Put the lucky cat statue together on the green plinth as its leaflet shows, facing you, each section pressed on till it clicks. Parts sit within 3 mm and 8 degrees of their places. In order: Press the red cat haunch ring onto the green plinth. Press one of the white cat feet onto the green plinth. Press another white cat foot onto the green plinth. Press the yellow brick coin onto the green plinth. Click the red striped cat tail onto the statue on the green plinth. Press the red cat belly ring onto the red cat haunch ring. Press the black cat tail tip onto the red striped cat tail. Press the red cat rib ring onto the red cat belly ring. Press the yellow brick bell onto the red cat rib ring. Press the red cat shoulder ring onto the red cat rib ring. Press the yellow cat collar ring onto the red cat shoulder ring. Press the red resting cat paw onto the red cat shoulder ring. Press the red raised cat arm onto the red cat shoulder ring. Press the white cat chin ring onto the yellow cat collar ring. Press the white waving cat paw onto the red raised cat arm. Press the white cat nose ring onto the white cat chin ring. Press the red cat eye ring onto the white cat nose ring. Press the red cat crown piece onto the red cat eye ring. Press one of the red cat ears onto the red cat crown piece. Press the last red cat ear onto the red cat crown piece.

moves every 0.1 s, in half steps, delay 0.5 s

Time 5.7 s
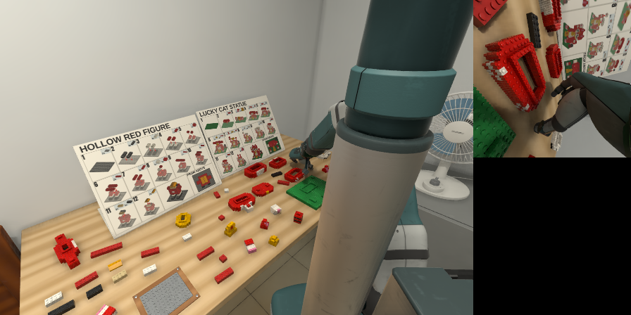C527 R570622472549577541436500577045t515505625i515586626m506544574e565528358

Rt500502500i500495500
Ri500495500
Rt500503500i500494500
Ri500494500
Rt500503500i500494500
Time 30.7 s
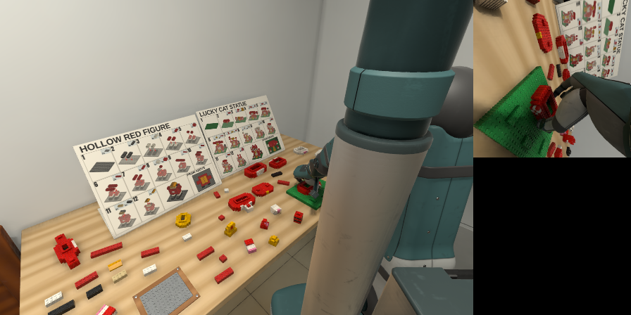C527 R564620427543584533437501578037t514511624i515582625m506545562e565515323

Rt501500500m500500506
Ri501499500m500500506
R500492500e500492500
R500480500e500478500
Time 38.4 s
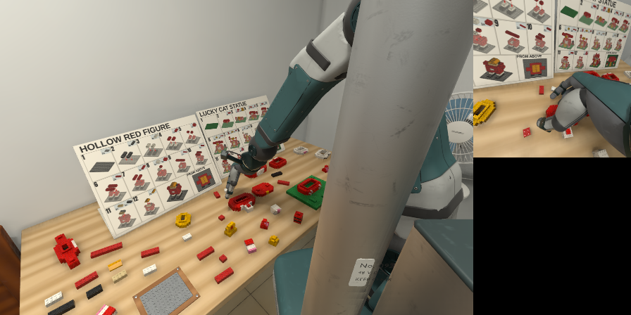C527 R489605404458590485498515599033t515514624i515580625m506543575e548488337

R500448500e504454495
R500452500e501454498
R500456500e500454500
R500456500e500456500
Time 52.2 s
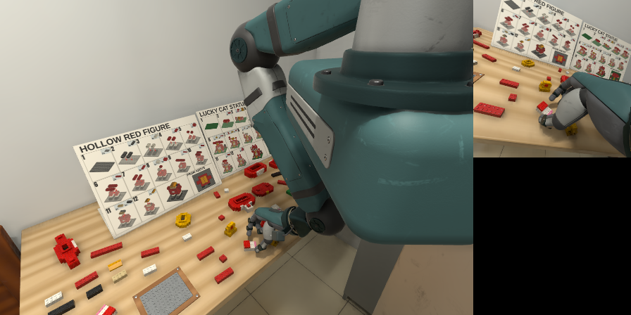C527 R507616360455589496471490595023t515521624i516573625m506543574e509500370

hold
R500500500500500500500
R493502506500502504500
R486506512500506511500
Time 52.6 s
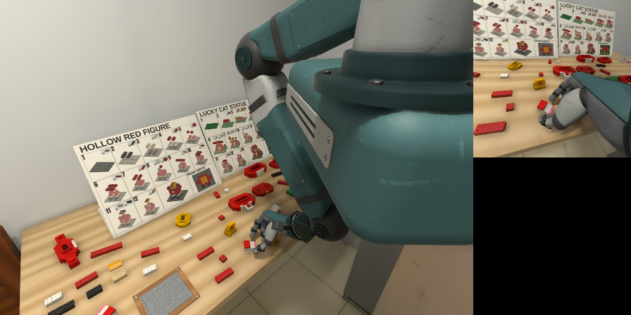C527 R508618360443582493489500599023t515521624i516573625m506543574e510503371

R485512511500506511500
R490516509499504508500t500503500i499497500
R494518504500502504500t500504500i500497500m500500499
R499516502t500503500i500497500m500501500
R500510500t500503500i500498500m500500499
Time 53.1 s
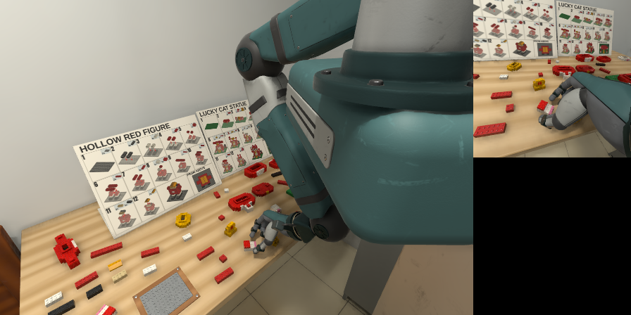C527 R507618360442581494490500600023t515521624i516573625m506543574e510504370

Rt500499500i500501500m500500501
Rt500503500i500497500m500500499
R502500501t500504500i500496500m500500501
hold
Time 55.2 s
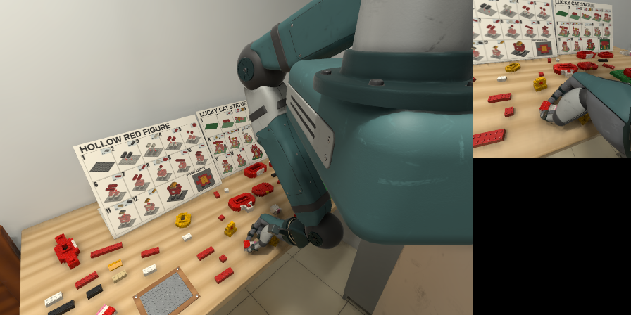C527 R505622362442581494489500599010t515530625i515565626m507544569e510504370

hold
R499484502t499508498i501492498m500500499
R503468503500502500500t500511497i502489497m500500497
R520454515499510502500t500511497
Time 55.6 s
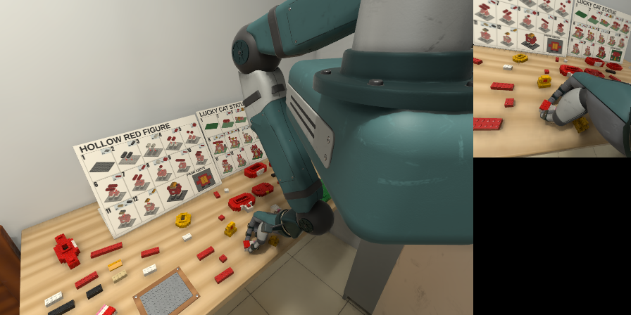C527 R505622362456589490477500597010t516530625i515565626m507544569e508499370

R543452531501522503500t501511497i502489497m500500497
R571458554501534503500m500500497
R591466571501546503500
R604474579500552504500
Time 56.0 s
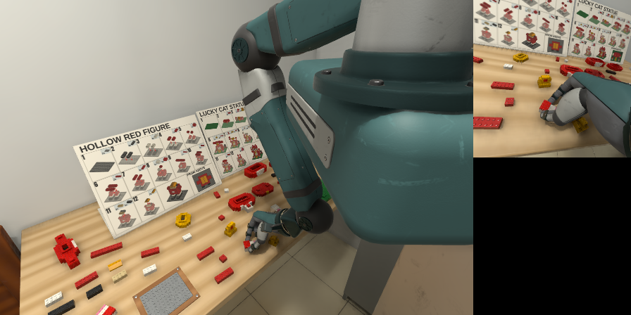C527 R505620362456589490477500597010t515530625i515564626m507544568e508496371

R609482581503552503500m500501499
R610488584503550503500
R612492584503548503500
R614494585504546502500
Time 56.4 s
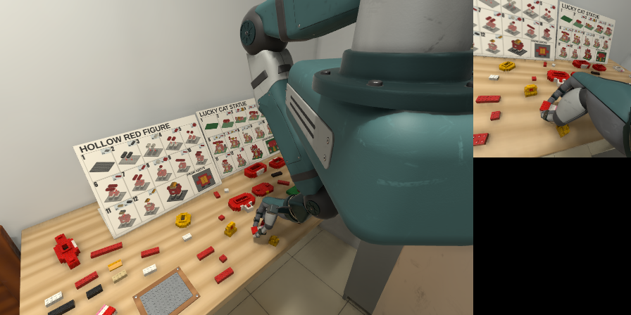C527 R515611370454589498494500600009t515530624i516564625m507544564e520490383

R614498585504544502500
R612500584506540502500
R612502584506538502500
R612506584504534502500
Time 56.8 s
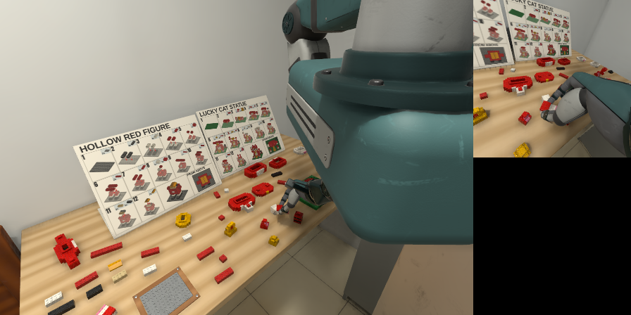C527 R535607388453587515530499595009t515530624i516564625m507545563e546486394

R610512584504530502500
R600520573504524500500
R583528559503520499500
R557536539502514501500
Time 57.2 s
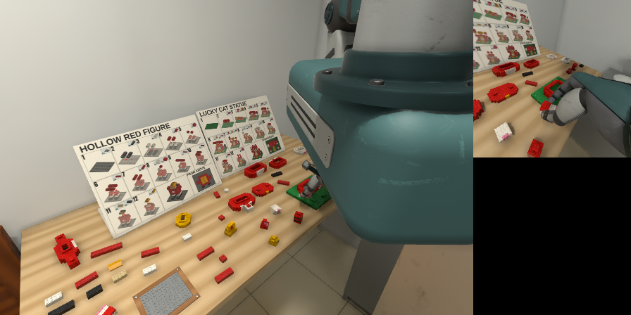C527 R557607405458585531556498583009t515530624i516564625m507545563e568482397

R534538521
R517526507
hold
hold
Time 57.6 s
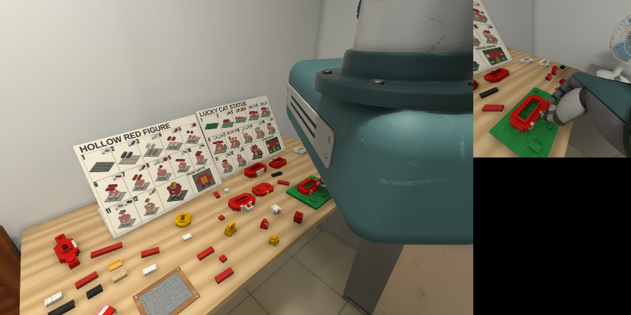C527 R577610422464584541571497570009t515530624i516564625m507545563e582483395

R503500499500500500500
hold
hold
R500506500506504502500
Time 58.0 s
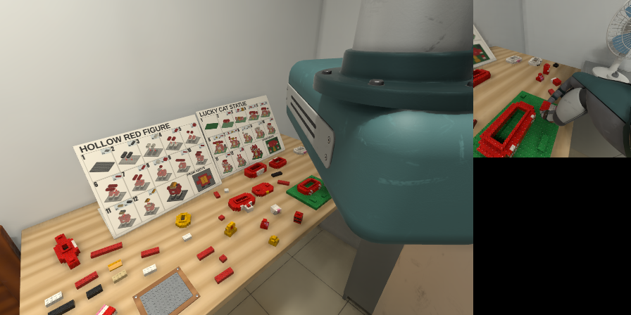C527 R583616426466584543575496566009t515530624i516564625m507545563e585488394

R499510497510506507500
R499510497508506506500
R500508500
R502508501
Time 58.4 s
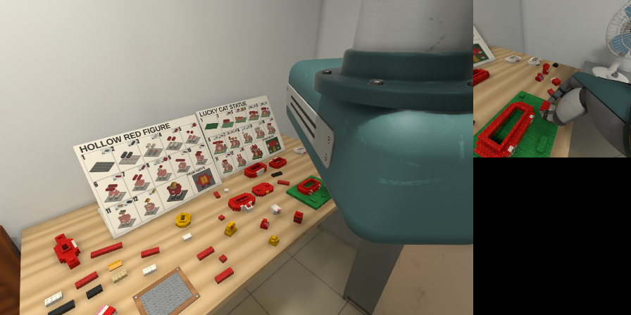C527 R584616426466584543575496566009t515530624i516564625m507545563e585488394

R500508500
R500506500
R500506500
R503506499
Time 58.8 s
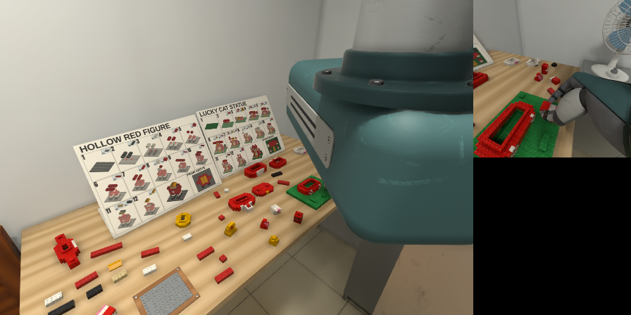C527 R584618426465580548577496563009t515530624i516564625m507545563e585492393

R503506499
R500506500
hold
hold
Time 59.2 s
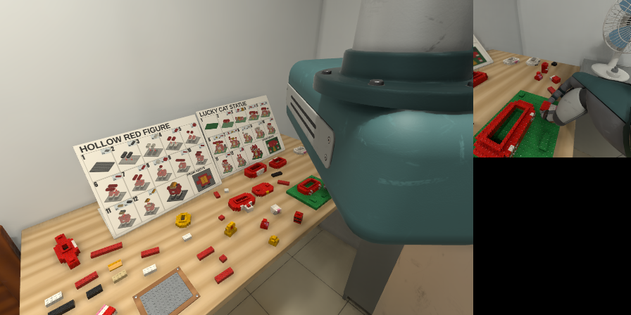C527 R584619426465580548577496563009t515531624i516564625m507545563e585493393

hold
R500510500t501517495i502482494
R500514500t502525491i504475490
R501518498i504474490
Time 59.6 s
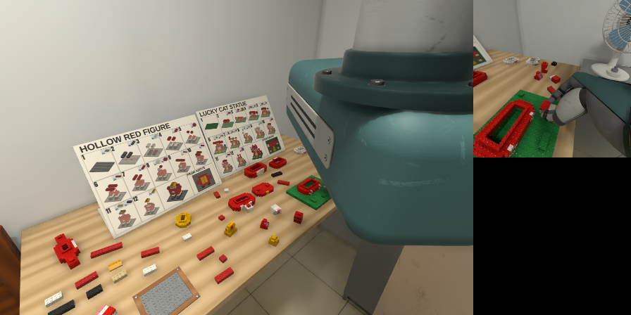C527 R584620426465580548577495563009t516531624i516564625m507545563e585493393

R501522498t501526490
hold
R500518500
hold
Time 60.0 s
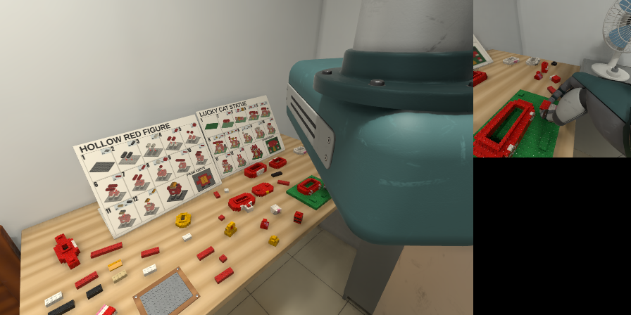C527 R584620426465580549577495563009t517531624i516564625m507545563e585494393

hold
R500508500
R500498500t500519493i503481493
R501498503t500506498i501493498
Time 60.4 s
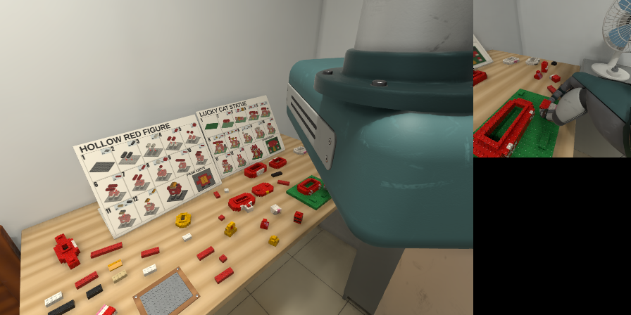C527 R584621426465580549577495563008t518532624i516564625m507545563e585495393

R501498503t501499500i500501500
R500498500t501497500i500503500
Rt501496500i500505500
Rt499492500i500507500m500499505
Ri499505500m500500506
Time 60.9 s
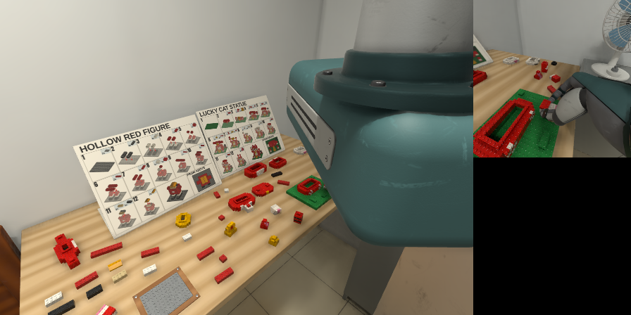C527 R584620426465580548577495563008t517531624i516564625m507545563e585494393

Rt498496500m499500506
Rm499500506
R500496500t499494500i500505500m500499505
R494476498500498500500t499492500i500507500
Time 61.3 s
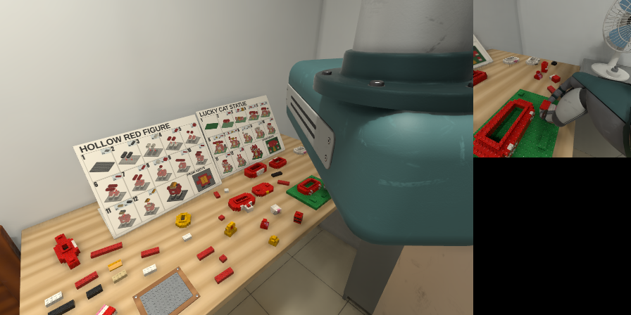C527 R584620426465580548577496563014t518527624i516568625m507545563e585494393

R483456489498496499500m500500502
R452452469497488497500
R422460449497478497500
R400472438496472494500
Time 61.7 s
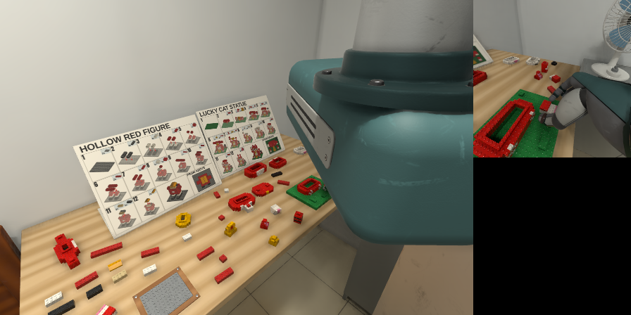C527 R584620426465580548577496563022t516522624i515572625m506544571e585493393

R391478434495468496500
R388486431495464496500
R386488430496462494500
R384490429496458494500
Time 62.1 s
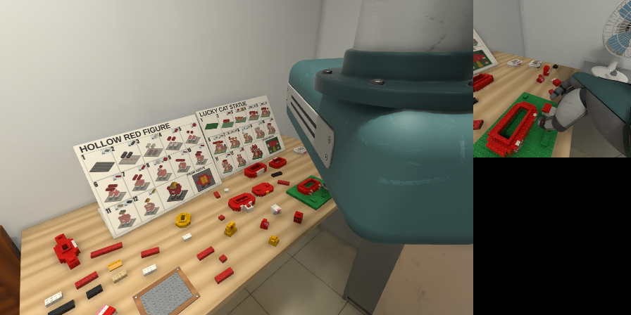C527 R578612421463581545573495568032t515515624i515579625m506543574e580485395

R384492429496456494500
R384494429498454495500
R384496429498452495500
R384496429498452495500
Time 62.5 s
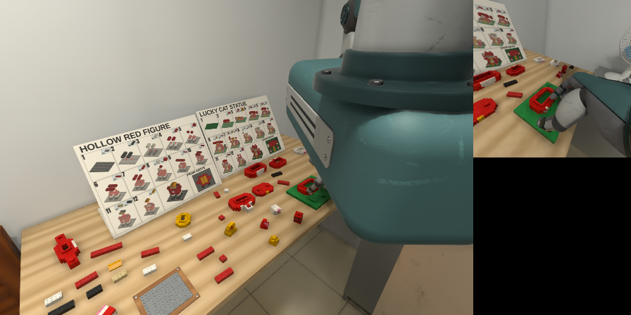C527 R557608407458584533556495583032t515514624i515579625m506544574e563484397

R383496429498450495500
R383496429498448495500
R383498429498448495500
R383498429499450493500
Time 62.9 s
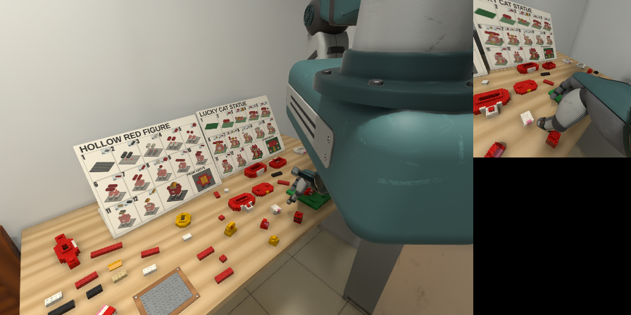C527 R535606393454587518528495596032t515514624i515579625m506544574e540485393

R383498427499450493500
R383498427500452494500
R386500426500454494500
R385500427502456494500
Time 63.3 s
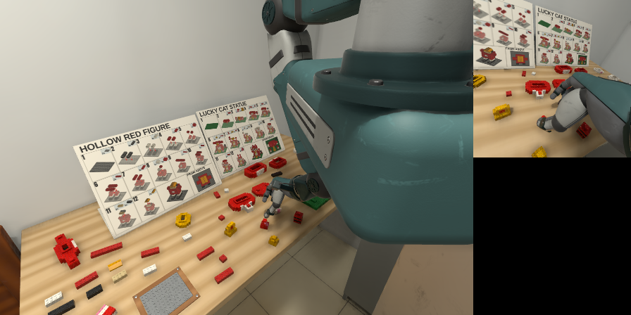C527 R512605378455589501493495600032t515514624i515579625m506544574e516482381

R384500425502458494500
R384500425502460494500
R383502422502462494500
R384502425502464494500
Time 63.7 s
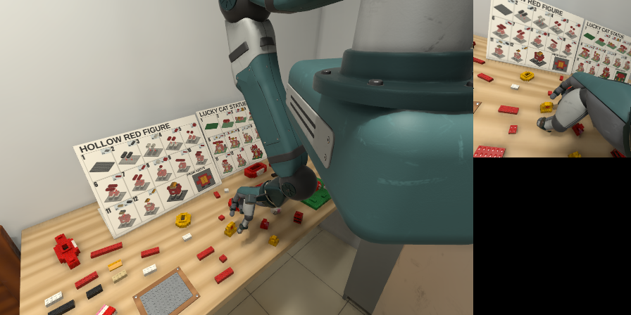C527 R490605363462592487460497591032t515514624i515579625m506544574e497476364

R385504423502466494500
R387508424502468494500
R387510424504470495500
R392514428504474495500
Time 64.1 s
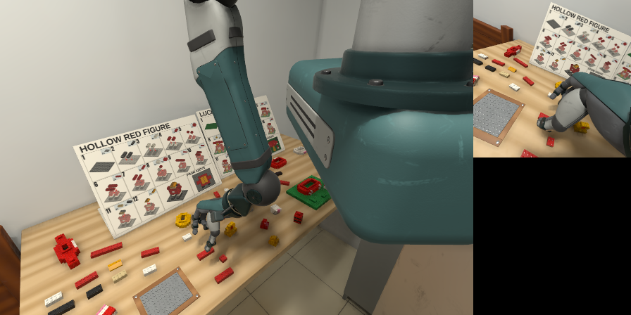C527 R468606349472593479435497576032t515514624i515579625m506544574e487471346

R403520433503478497500
R427532447503484497500
R451536466503488499500
R477526484
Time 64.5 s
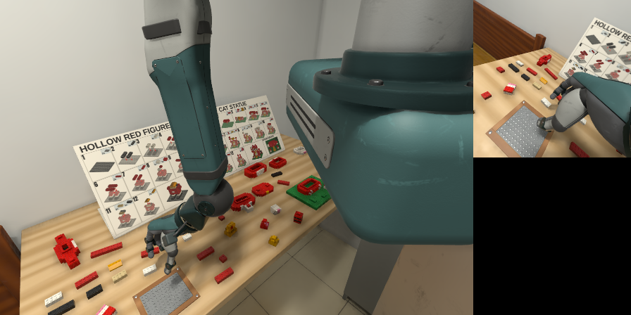C527 R445607333481595475419499558032t515514624i515579625m506544574e482471330

R493510495
hold
hold
hold
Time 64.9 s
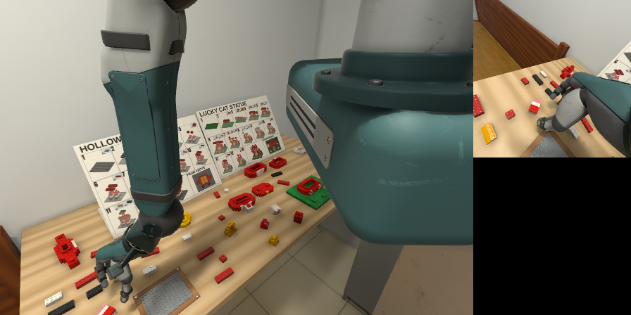C527 R427613321488596475411500546032t515514624i515579625m506544574e481478322

R495504496505492498500
R490510493509486495500
R488522493509486495500
R492532494508490497500t500501500
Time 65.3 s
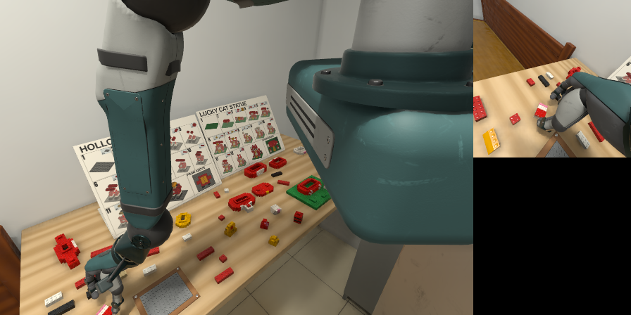C527 R425615320488596475410500544032t515514624i515579625m506544574e481480321

R497534497t500505500i500496500m500500499
R500526500502498501500t500503500i500497500m500500501
R502514501t500504500i500496500m500500499
Rt500499500i500499500m500500501
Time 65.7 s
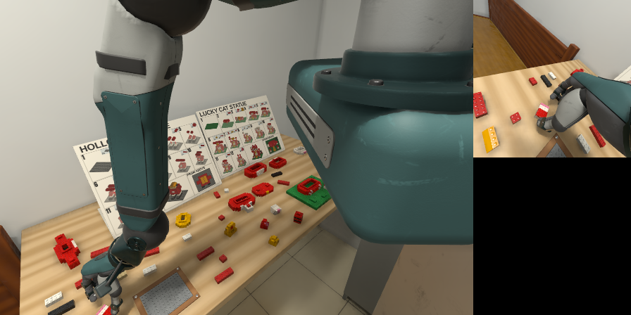C527 R424617319492597479407500538032t515514624i515579625m506544574e481482320

Rt500501500
Rt500504500i500495500
hold
Rt500504500i500495500
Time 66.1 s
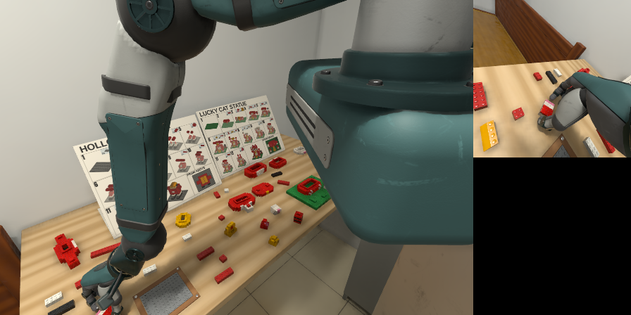C527 R423623319493598481406500535028t515518624i515576625m506543574e481488320

Rt500504500i500494500
hold
Rt500501500i500498500
Rt500503500i500496499m500500498
Rt500503499m500500497
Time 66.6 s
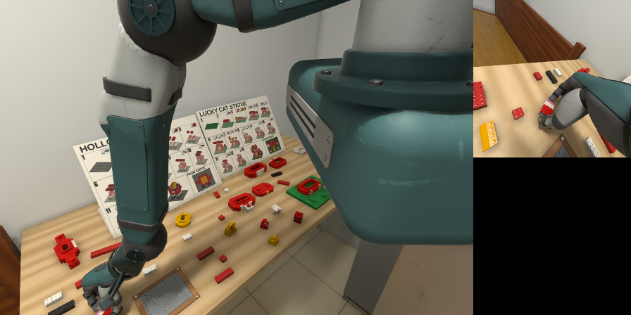C527 R424623319492598481406500535021t515522624i515571626m506543574e481488320

Rt500506499i500494499m500500497
Rm500500497
Ri501495499m500500497
R501500498503496499500t500505499
R499500497513482495500
R498500495525464493500
R499500493534452493500
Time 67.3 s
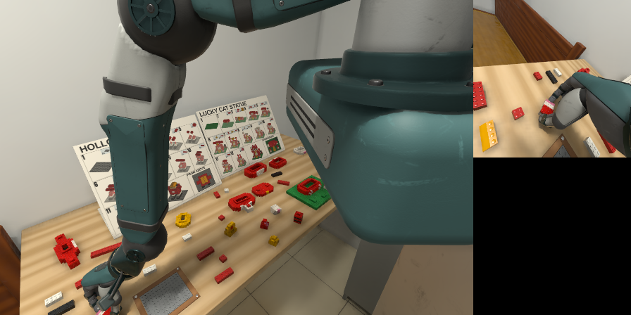C527 R424623319492598481406500535020t515522624i515569626m506544571e481488320

R499500493536448496500
R499500491538446499500
R501502492539446501500
R504504491539446506500
R505504493539448510500
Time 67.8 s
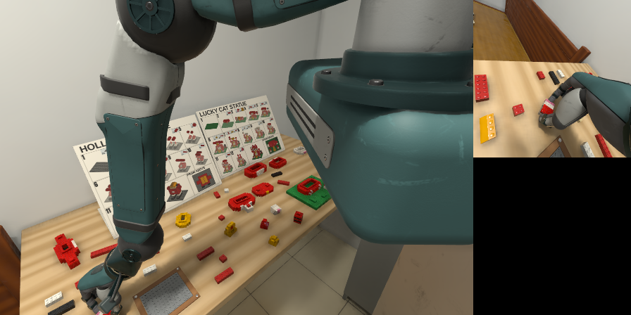C527 R424623319498600492402500519020t515522624i515569626m506544569e481487319

R505504493536454513500
R507504494531462513500
R504504495518478508500
R503502499507492503500
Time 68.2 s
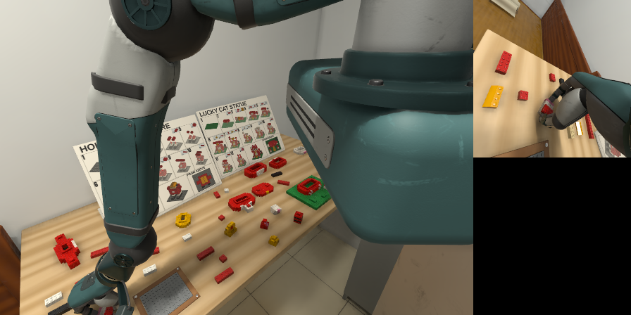C527 R423623318497598518402500481020t515522624i515569626m506544569e481487316

hold
hold
R499484502t501507499i500494499m500500499
R501468503498502499500t502511498i501490498m500501498
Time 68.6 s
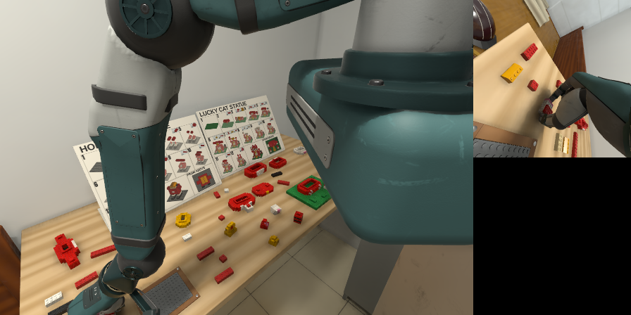C527 R424623318480590538412500453020t515522624i515569626m506544569e481489314

R506456507489512495500t501512498i501489497m500500497
R516454513479526487500m500500497
R524458521469542480500m500500497
R530464528464552476500
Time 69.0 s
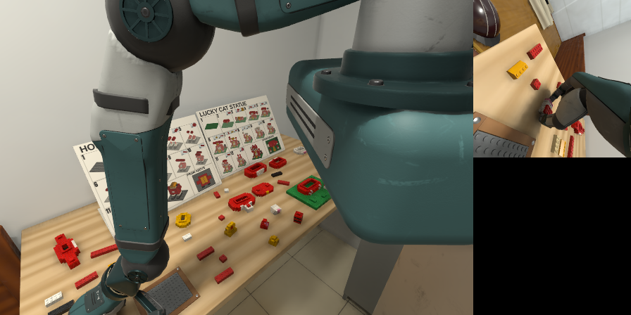C527 R424623318479590538413500452020t515522624i515569625m506544569e481488314

R532470531461560475500
R534474532463564474500m500501498
R537480531465566474500
R537482531467566475500
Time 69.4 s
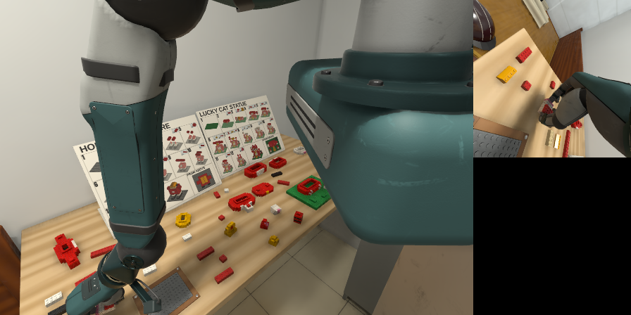C527 R426614319488594532407501463019t515523624i515569625m506544566e480476316

R536486533470568474500
R539488532472570473500
R539488532476570475500
R539488532478570475500
